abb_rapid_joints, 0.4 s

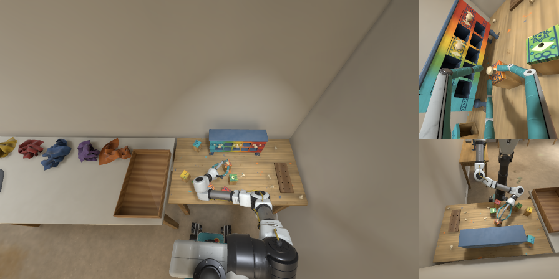R joints 40 12 -98 83 -14 -109 -61, 574 -78 915, 72 -57 -40, -34 21 -91, 38, tips 0 -24 199, 22 16 200, -22 14 200. Torso joints 529. Base. Camera 45 1 2040, 54 4 -84, 8 -100 0
MoveAbsJ [40.2,11.7,-97.5,82.7,-14.4,-108.6,-60.6], vmax, fine, tool0;
g_MoveTo 38.5;
Set_thumb [0.0,-24.1,199.5];
Set_index [22.2,15.5,200.3];
Set_middle [-21.5,14.1,199.9];
Set_torso [528.5];
Set_base [0.0,0.0,0.0];

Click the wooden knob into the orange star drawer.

MoveAbsJ [48.3,19.8,-90.1,100.5,11.8,-105.1,-92.8], vmax, fine, tool0;
g_MoveTo 36.0;
Set_thumb [0.0,-24.2,199.0];
Set_index [20.6,11.6,199.5];
Set_middle [-21.0,12.2,199.2];
Set_base [0.0,0.1,0.0];
